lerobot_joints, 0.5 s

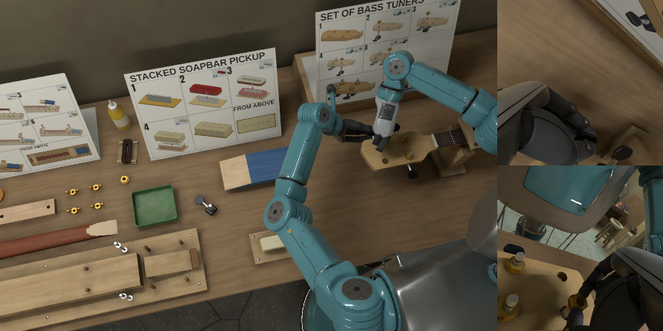R joints 88 0 -84 42 120 -103 -99, 459 -13 174, -12 -4 -99, -84 54 8, 8, tips 17 31 107, 18 62 109, 6 45 63. L joints 55 15 -44 68 85 -84 112, 506 -15 132, -23 -97 -11, 0 -11 99, 0, tips 15 -39 124, 24 -54 125, 7 -54 125. Torso joints 358. Base. Camera 51 449 1273, 35 -8 -93, -22 -98 0
{"right_j1.pos": 87.5, "right_j2.pos": 0.2, "right_j3.pos": -84.5, "right_j4.pos": 42.2, "right_j5.pos": 120.3, "right_j6.pos": -103.1, "right_j7.pos": -99.4, "right_grip.pos": 8, "right_thumb_x.pos": 16.9, "right_thumb_y.pos": 30.7, "right_thumb_z.pos": 106.7, "right_index_x.pos": 17.7, "right_index_y.pos": 62.0, "right_index_z.pos": 108.6, "right_middle_x.pos": 6.3, "right_middle_y.pos": 45.4, "right_middle_z.pos": 62.7, "left_j1.pos": 54.9, "left_j2.pos": 14.9, "left_j3.pos": -44.2, "left_j4.pos": 68.2, "left_j5.pos": 85.5, "left_j6.pos": -84.0, "left_j7.pos": 111.5, "left_grip.pos": 0, "left_thumb_x.pos": 15.3, "left_thumb_y.pos": -39.0, "left_thumb_z.pos": 124.1, "left_index_x.pos": 23.6, "left_index_y.pos": -53.8, "left_index_z.pos": 125.3, "left_middle_x.pos": 6.7, "left_middle_y.pos": -54.1, "left_middle_z.pos": 125.2, "t1.pos": 358.4, "forward.pos": 0.0, "left.pos": 0.0, "turn_left.pos": 0.0}

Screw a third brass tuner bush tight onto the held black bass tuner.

{"right_j1.pos": 85.7, "right_j2.pos": -0.5, "right_j3.pos": -84.8, "right_j4.pos": 40.6, "right_j5.pos": 118.9, "right_j6.pos": -102.2, "right_j7.pos": -101.2, "right_grip.pos": 0, "right_thumb_x.pos": 16.8, "right_thumb_y.pos": 37.3, "right_thumb_z.pos": 103.0, "right_index_x.pos": 19.3, "right_index_y.pos": 53.8, "right_index_z.pos": 104.3, "right_middle_x.pos": 6.4, "right_middle_y.pos": 45.4, "right_middle_z.pos": 62.6, "left_j1.pos": 54.9, "left_j2.pos": 14.9, "left_j3.pos": -44.2, "left_j4.pos": 68.2, "left_j5.pos": 85.5, "left_j6.pos": -84.0, "left_j7.pos": 111.6, "left_grip.pos": 0, "left_thumb_x.pos": 17.3, "left_thumb_y.pos": -53.7, "left_thumb_z.pos": 118.6, "left_index_x.pos": 21.8, "left_index_y.pos": -47.0, "left_index_z.pos": 122.4, "left_middle_x.pos": 5.7, "left_middle_y.pos": -45.5, "left_middle_z.pos": 120.8, "t1.pos": 358.5, "forward.pos": 0.0, "left.pos": 0.0, "turn_left.pos": 0.0}
